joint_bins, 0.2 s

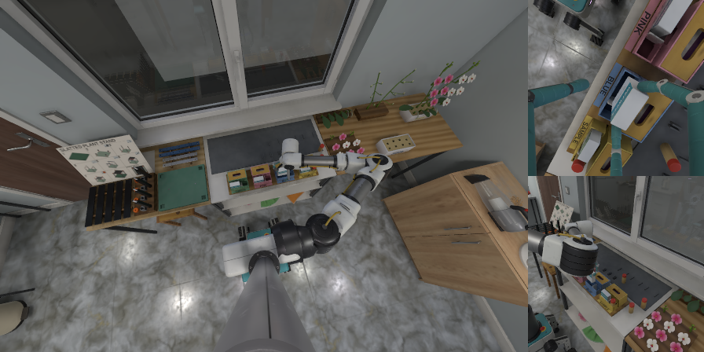R joints 75 63 -95 133 73 -81 72, 417 -233 904, -2 1 -100, 100 -1 -2, 76, tips 0 -50 199, 36 20 200, -36 21 200. Torso joints 430. Base. Camera 36 -22 1929, 35 -8 -93, -22 -97 0

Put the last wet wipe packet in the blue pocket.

127 128 127 127 126 129 128 88 128 128 128 128 128 128 128 128 128 128 128 128 128
